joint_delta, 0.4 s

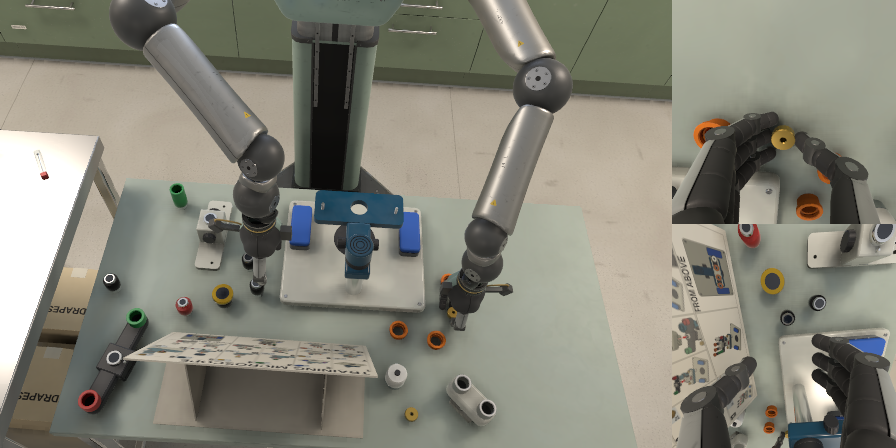R joints 100 14 -123 77 -62 16 -26, 600 -111 175, -1 0 -100, -100 0 1, 64, tips 0 -41 145, 23 40 147, 0 40 147, -23 40 147. L joints 81 28 -124 57 -53 12 -54, 615 308 18, 0 -1 -100, 100 0 0, 23, tips 0 20 144, 23 -15 146, 0 -20 147, -23 -16 146. Torso joints 783. Base. Camera 1149 10 1182, -54 2 -84, -4 100 5

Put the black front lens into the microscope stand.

R447569477468536464411499t500500500i500500500m500500500r500500500 L501501500502499500500485t500496499i500500500m500507498r500500500 T499 B500500500
